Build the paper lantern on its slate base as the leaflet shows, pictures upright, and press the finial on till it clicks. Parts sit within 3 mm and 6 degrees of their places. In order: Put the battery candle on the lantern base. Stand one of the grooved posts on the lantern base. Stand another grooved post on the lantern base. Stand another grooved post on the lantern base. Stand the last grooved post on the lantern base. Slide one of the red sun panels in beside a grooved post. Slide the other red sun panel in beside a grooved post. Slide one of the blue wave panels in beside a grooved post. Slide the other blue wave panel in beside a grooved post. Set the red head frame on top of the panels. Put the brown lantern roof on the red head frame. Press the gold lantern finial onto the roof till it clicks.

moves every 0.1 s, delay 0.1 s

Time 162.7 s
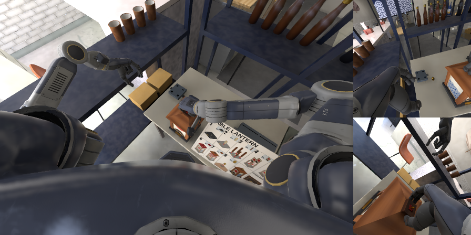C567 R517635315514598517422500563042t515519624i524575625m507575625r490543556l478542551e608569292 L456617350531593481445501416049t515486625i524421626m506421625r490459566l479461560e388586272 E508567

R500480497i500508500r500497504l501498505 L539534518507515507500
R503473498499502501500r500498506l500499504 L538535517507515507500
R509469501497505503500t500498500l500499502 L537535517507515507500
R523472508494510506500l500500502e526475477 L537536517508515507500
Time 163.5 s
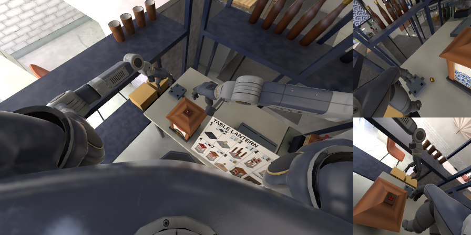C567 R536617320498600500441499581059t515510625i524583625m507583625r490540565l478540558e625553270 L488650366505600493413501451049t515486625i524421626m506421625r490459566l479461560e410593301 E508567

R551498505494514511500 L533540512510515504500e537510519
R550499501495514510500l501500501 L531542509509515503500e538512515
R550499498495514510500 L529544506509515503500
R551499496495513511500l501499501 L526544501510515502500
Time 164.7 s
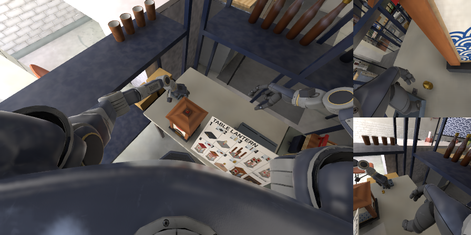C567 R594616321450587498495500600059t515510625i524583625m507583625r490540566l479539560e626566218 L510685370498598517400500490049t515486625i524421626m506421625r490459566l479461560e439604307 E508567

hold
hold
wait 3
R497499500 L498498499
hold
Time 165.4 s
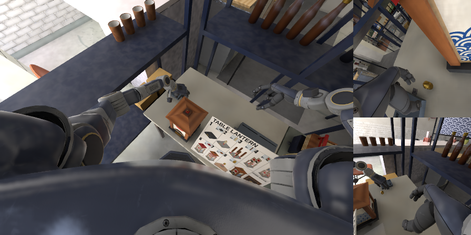C567 R595616321450587498496500600059t515510625i524583625m507583625r490540566l479539560e626566218 L510685370498598517401500490049t515486625i524421626m506421625r490459566l479461560e439604307 E508567

hold
R498500499
hold
Lt500497500i500503500m500502500
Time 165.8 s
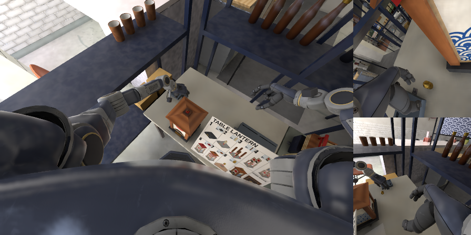C567 R594617321450587498495500600059t515510625i524583625m507583625r490540566l479539560e627566218 L510685370498598517401500490049t515486625i524421626m506421625r490459566l479461560e439604307 E508567

L500504496t500494500i500506500m500505500
L502509492i500506500m500505500
L503514488t500494500i500505500m500505500
L503516486t500498499i500503499m500501499e505505495
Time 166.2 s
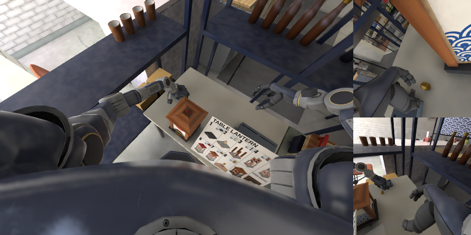C567 R594617321450587498495500600059t515510625i524583625m507583625r490540566l479539560e627566218 L511688367498598517401500490037t515480625i524428626m506426625r490459566l479461560e440605306 E508567

L503515487t500493498i499505499m500503499r500500499l500500498e505504496
R499499499 L503513488t500499500i500501500m501500500r500501501l500500499
L501508492t500496500i500501500m500502500r500501500
L500502496t500502501i500498500m500501501
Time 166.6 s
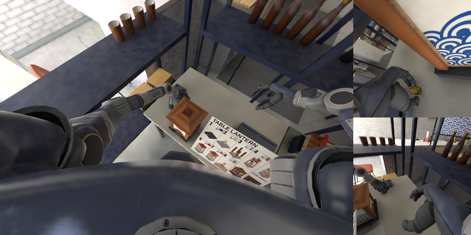C567 R594617321450587498495500600059t515510625i524583625m507583625r490540566l479539560e626566218 L512694363498598517401500490031t515476624i524431625m507428625r490460566l479461559e441607304 E508567

Lr500500501l500500501
Lr500500501
Lt500498500i500501500m500502500
Lt500494500i500504500m500505500
Lm500505500
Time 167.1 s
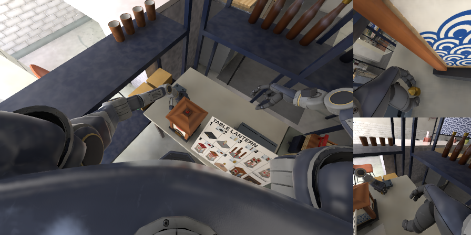C567 R594617321450587498495500600059t515510625i524583625m507583625r490540566l479539560e626566218 L513695363498598517401500490028t515474625i524431625m506431625r490460567l478461560e441608304 E508567

L498499500t500495500i500504500m500505500
Lt500495500i500504500m500505500
L499499499t500495500i500504500m500505500
Lt500500499i500502500m500506500
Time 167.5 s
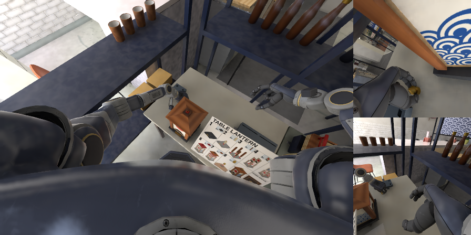C567 R594617321450587498495500600059t515510625i524583625m507583625r490540566l479539560e627566218 L512694363498598517401500490018t515470625i524435625m506437626r490460567l478461560e441608304 E508567

Lt500497499i500501500m500501499
Lt501491497i500503499m500502498r500499498l500500499
Lt501490498r500500497l501500497
Li499503499m500503499r500500497
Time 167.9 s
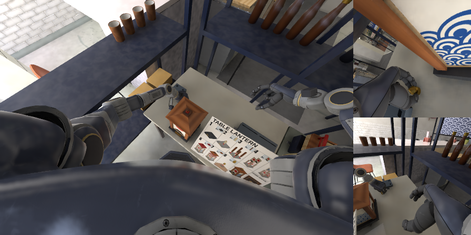C567 R594617321450587498495500600059t515510625i524583625m507583625r490540566l479539560e626566218 L512694363498598517401500490016t515468624i524436625m506438625r490460565l479461558e441608304 E508567

L499493499i499504499r500500497l501500497
L498483499500501500500t501491498m500504499r500500497
L497469499t501491497i499505498m500505498r500500497l500500498
L494457498t501489497i499506498m500506498r500500497l500500498e474486506
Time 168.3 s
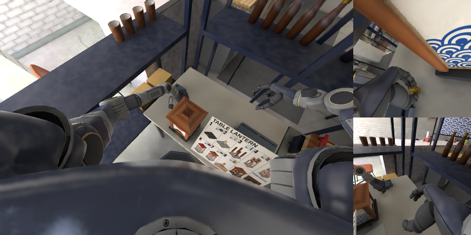C567 R594617321450587498495500600059t515510625i524583625m507583625r490540566l479539560e626566218 L512687363498598517400500491014t515467624i524436625m506438625r490460561l479461555e436606304 E508567

L492450498t501488497i499506499l500499498e472482507
L492448497500501500500t501488496m499507497r500499497l500499498e474481507
L492447497t501487496i499506498l500499498e477480507
L492446498499501500500l500499498e480479507
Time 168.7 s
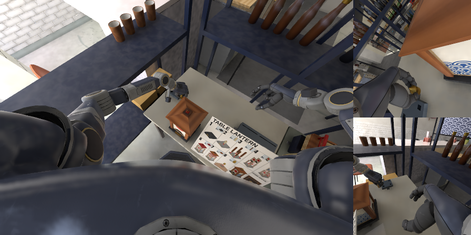C567 R594617321450587498495500600059t515510625i524583625m507583625r490540566l479539560e627566218 L509665362498598518400500491013t516466624i523437625m506439625r490459558l479460553e424598307 E508567

L493446496r499499499e483479507
L494446493l500499499e484479506
L496448486500501500500e484480504
L498451478t500488496r500499499e485481503
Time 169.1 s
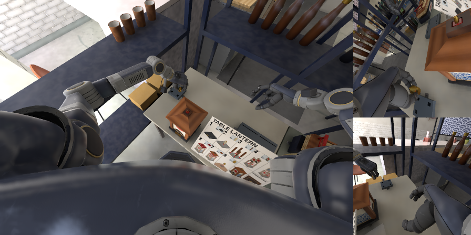C567 R594617321450587498495500600059t515510625i524583625m507583625r490540566l479539560e627566218 L507642358499598518400500493012t516466624i523437625m506439625r490459557l478458551e416589309 E508567

L501457469500501500500e487484501
L505462462e490488500
L507468457499501500500e493490501
L509473454499502500500e496492502
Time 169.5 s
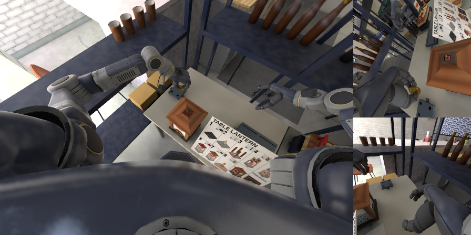C567 R594617321450587498495500600059t515510625i524583625m507583625r490540566l479539560e627566218 L509625343499598518400500494012t515466624i523437625m506439625r490458556l478458551e411583309 E508567

L511478452e501493504
L512483451500502500500e505495506
L512489453500503500500
L511495458499503500500
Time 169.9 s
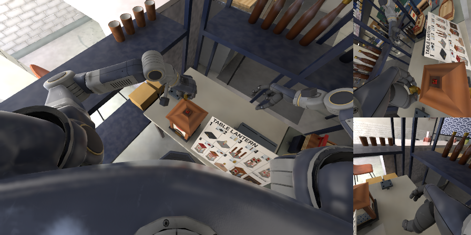C567 R594617321450587498495500600059t515510625i524583625m507583625r490540566l479539560e627566219 L514617322500598518400500497012t515466624i523437625m506439625r490458556l478458551e412581311 E508567

L507506471499502500500
L502517488
L499518497
L499512500
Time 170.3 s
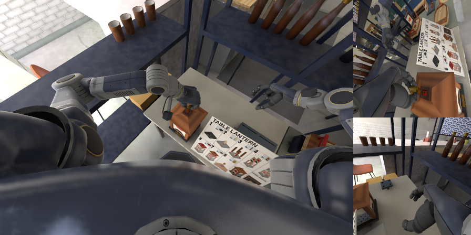C567 R594617321450587498495500600059t515510625i524583625m507583625r490540566l479539560e627566219 L516622315500599517400500499012t515466624i523437625m506439625r490458556l478458551e414585310 E508567

L499506500
L499503499
hold
hold
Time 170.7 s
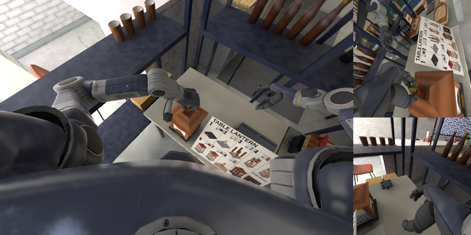C567 R594617321450587498495500600059t515510625i524583625m507583625r490540566l479539560e627566219 L516624315500599517400500499012t515466624i523437625m506439625r490458556l478458551e414586309 E508567

hold
L498501500498500498500
L497502500495500497500
L496502499494500497500
L496502500495500496500e493501493
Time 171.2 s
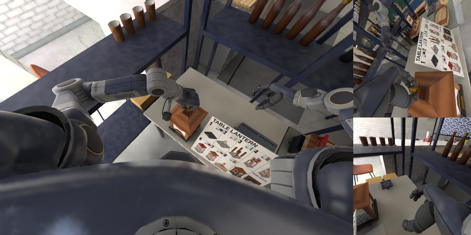C567 R594617321450587498495500600059t515510625i524583625m507583625r490540566l479539560e627566219 L516625315502599512400503499012t515466624i523437625m506439625r490458556l478458551e412587307 E508567

L498503500
L499503499499500499500
L499504499
L499505499
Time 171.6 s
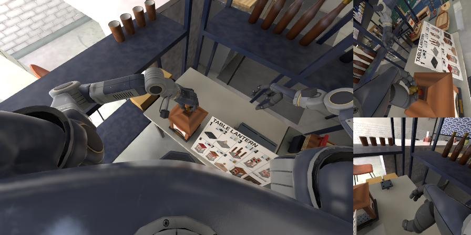C567 R594617321450587498495500600059t515510625i524583625m507583625r490540566l479539560e627566219 L516627315506599509400506499012t515466624i523437625m506439625r490458556l478458551e410588305 E508567

L499503499
L499501499
hold
hold
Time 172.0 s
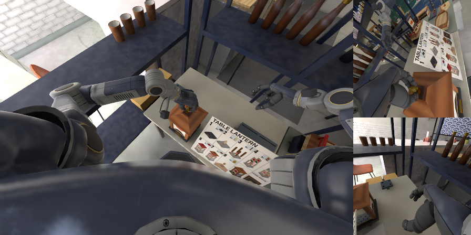C567 R594617321450587498495500600059t515510625i524583625m507583625r490540566l479539560e627566219 L516628315505599509400505499012t515466624i523437625m506439625r490458556l478458551e410588305 E508567

hold
L499503499
L499507499500500501500
L499509499
L499509499t500489497m500508497r500499500
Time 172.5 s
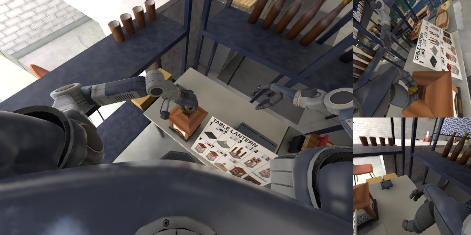C567 R594617321450587498495500600059t515510625i524583625m507583625r490540566l479539560e627566219 L516629315505600509400505499012t515466624i523438624m506439625r490458556l478458551e411589305 E508567

L498506499
L498501499499500502500
L499498499t501490497i500504499m500506497
L499495499
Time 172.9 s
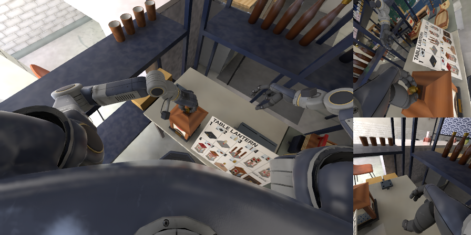C567 R594617321450587498495500600059t515510625i524583625m507583625r490540566l479539560e627567219 L516630316504600508400504498012t514466624i523438624m506439625r490457556l478458551e411589305 E508567

L499495499t501488496i499505499m500508496
L499496498
hold
hold
